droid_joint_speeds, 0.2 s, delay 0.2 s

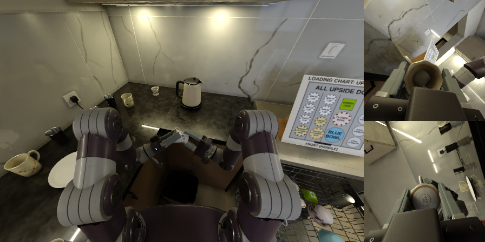R joints 4 20 34 125 -64 -102 107, 411 -17 1000, 49 85 21, -13 31 -94, 53. L joints 7 17 30 130 -67 -101 42, 405 30 1023, 49 -85 22, -74 -27 61, 67. Torso joints 586. Base. Head 0 43. Camera 25 0 1467, 73 0 -68, 0 -100 0

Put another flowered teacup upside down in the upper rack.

[0.01, 0.00, 0.00, 0.00, -0.01, 0.00, 0.00, 0.54, 0.00, 0.00, 0.00, 0.00, 0.00, 0.00, 0.00, 0.00, 0.000, 0.000, 0.000, 0.00, 0.00, 0.00]
